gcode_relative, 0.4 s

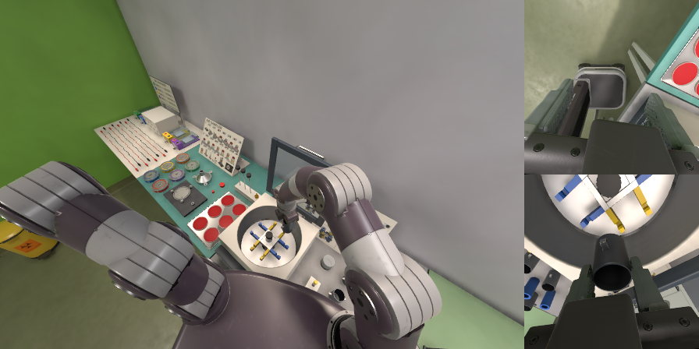R 402 10 1049, 9 -14 -99, 79 61 -2, 47. L 102 485 1067, 0 1 -100, 98 -18 0, 94. Base. Camera 18 24 1739, 66 18 -73, 26 -97 0

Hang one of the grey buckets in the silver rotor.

T1 G91 G1 X6.0 Y87.5 Z-28.6 A0.0 B0.0 C10.8 S42.8
